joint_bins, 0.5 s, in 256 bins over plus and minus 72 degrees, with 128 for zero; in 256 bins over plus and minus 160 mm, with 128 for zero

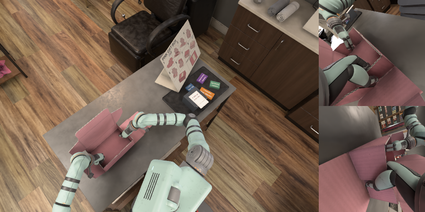R joints 41 48 -36 109 86 -67 -33, 502 -126 22, 45 2 -89, -2 100 1, 0, tips 12 36 104, 17 45 105, 1 44 104. L joints 65 47 -57 98 110 -84 -6, 468 93 30, -1 20 -98, -1 98 20, 0, tips 11 -32 104, 18 -41 104, 3 -43 105. Torso joints 237. Base. Camera 78 81 1252, 29 -36 -89, -73 -68 4

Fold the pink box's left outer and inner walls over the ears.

116 124 133 137 102 139 122 2 128 128 128 128 128 128 128 128 128 128 128 128 128 128 128 128 0 128 128 128 128 128 128 128 128 128 128 128 128 128
